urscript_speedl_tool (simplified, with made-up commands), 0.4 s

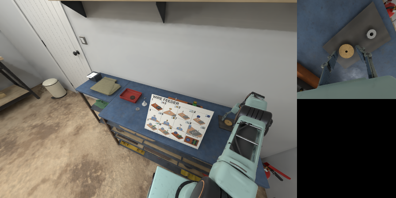R 679 727 449, 1 100 1, 68 0 -74, 72. Base. Camera 1543, 0 71 70, 100 0 0

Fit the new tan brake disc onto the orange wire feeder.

speedl(in_tool([0.001, 0.000, 0.001, 0.00, 0.00, 0.00]), a=5)
rq_move(196)
set_base([0.000, 0.000, 0.000])
